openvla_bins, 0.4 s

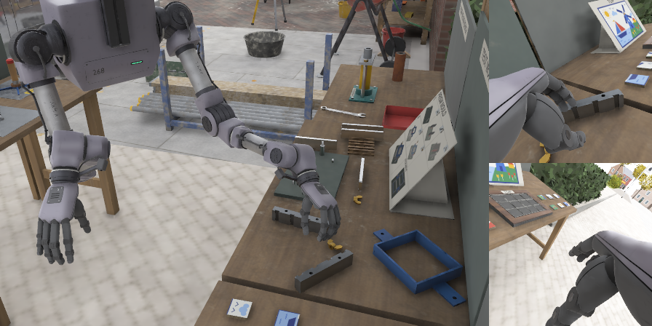R -382 181 1065, 13 90 41, -10 42 -90, 96, tips 15 -12 123, 26 105 124, 5 106 125, -16 106 122, -40 102 103. L 190 191 1274, -11 99 10, -63 -15 76, 42, tips 15 -18 124, 23 -75 126, 5 -76 125, -13 -76 122, -34 -76 109. Base. Camera 890, -3 -87 -50

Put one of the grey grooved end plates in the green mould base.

128 128 128 128 128 128 255 128 128 128 128 128 128 128 128 128 128 128 128 128 128 128 128 128 128 128 128 128 112 128 128 128 128 128 128 128 128 128 128 128 128 128 128 128 138 124 128
